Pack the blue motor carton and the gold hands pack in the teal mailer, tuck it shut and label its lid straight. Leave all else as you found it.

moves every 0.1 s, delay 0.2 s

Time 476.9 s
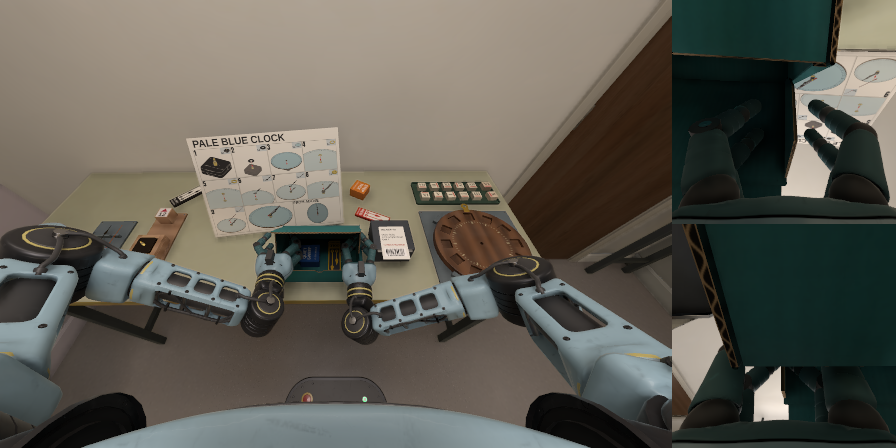C552 R515631337504500600400497504000t518493630i519506630m481507630r481493631e579592285 L463629336497531595400504496048t519533631i519469631m481468631r481532631e400572287 E500552

L502500494486506512500
L500499492481508516500
L499498491476511519500
L498495489474513520500
L497492488473515520500
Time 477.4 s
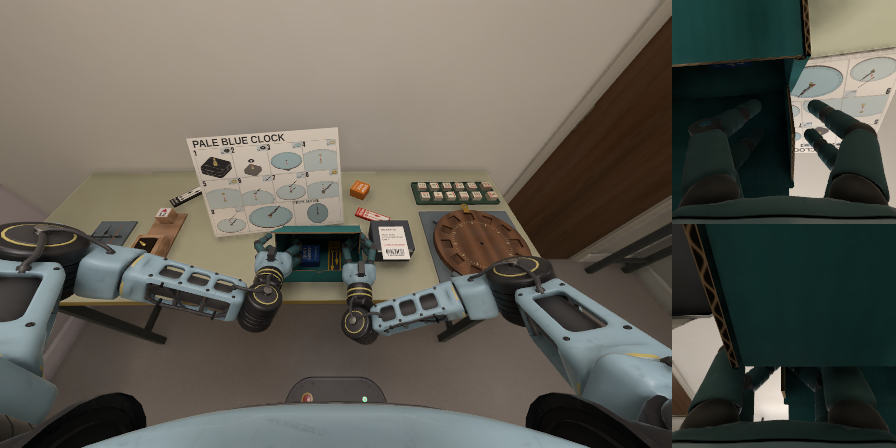C552 R515631337504500600400497504000t518493630i519506630m481507630r481493631e579592285 L463630334497545589401489502048t519532631i519469631m481468631r481532631e398569286 E500552

L495488487473517519500
L494484486473519518500
L493478485473520517500
L493472484474521516500e490458490
L494464483475523515500
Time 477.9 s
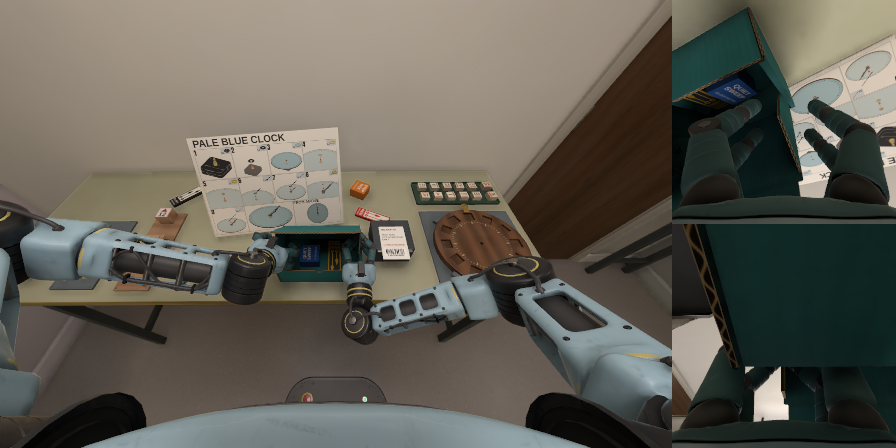C552 R515631337504500600400497504000t518493630i519506630m481507630r481493631e579592285 L461627329498573568410469531048t519532631i519469631m481468631r481532631e394556285 E500552

L496456482476525514500
L501448483477526513500
L508441485479528512500
L519438491482529511500
L532439498485529510500
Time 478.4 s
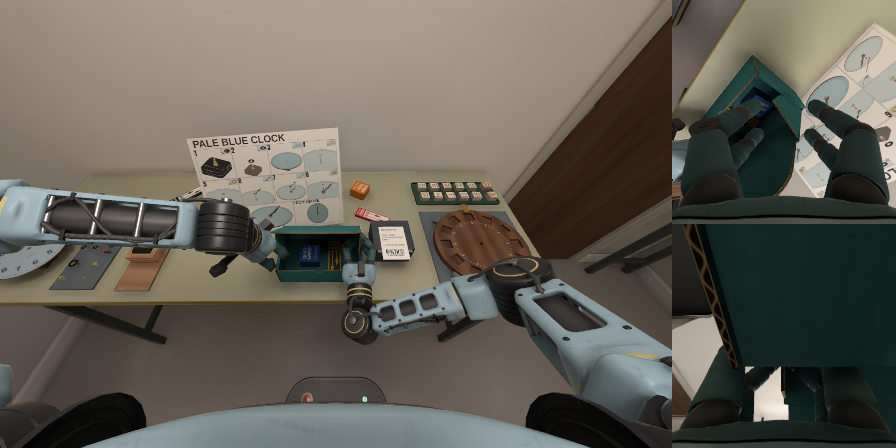C552 R515631337504500600400497504000t518493630i519506630m481507630r481493631e579592285 L459613322499591542432469567048t519532631i519469631m481468631r481532631e390541280 E500552

L544449508487529509500e541469526
L555464519489529508500e552476534
L560483527491528506500e559487537
L562501532492527505500
L557515529493525504500
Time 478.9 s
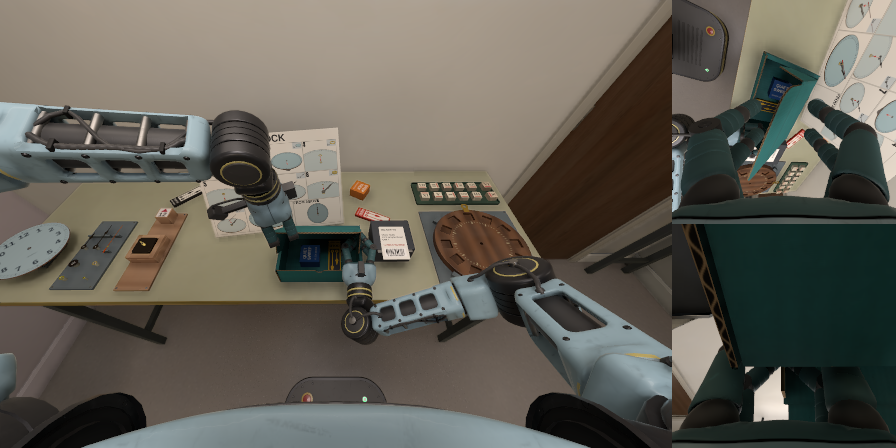C552 R515631337504500600400497504000t518493630i519506630m481507630r481493631e579592285 L473593324499597524467477592048t519532631i519469631m481468631r481532631e400529286 E500552

L548525522494522503500
L535531508497516502500
L520534492502510501500
L509537483507505500500e505508504
R499500500 L502540480512502500500m500499500
